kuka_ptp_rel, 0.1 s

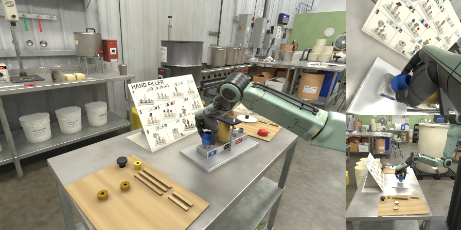R joints -18 0 108 -25 -78 24, 554 69 86, -3 -17 -99, 98 -20 1, 25, tips 13 25 148, 21 83 150, 8 54 76, -14 51 67. Torso joints 789. Base. Camera 121 613 437, 71 -60 -36, -64 -77 3

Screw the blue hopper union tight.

PTP_REL {A1 -0.02, A2 0.04, A3 -0.06, A4 -0.02, A5 0.00, A6 0.02}
GRIP(11.6)
SET_thumb({thumb_x -3.8, thumb_y -7.1, thumb_z 1.1})
SET_index({index_x 0.0, index_y 7.1, index_z 1.1})
